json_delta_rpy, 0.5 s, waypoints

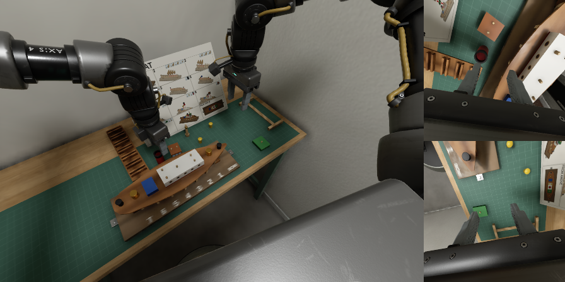R 531 -259 217, 0 -1 -100, 96 26 0, 57. L 502 25 130, -1 0 -100, -89 -45 1, 48. Base. Camera 122 -24 599, 58 -20 -79, -33 -94 0

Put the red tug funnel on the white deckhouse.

{"right": {"position": {"x": -0.6, "y": -0.6, "z": 0.2}}, "left": {"position": {"x": 26.7, "y": 16.3, "z": -46.5}, "rotation": {"roll": -0.2, "pitch": -0.5, "yaw": 3.5}}, "base": {"forward": 0.1, "left": 0.0, "turn_left": 0.0}}
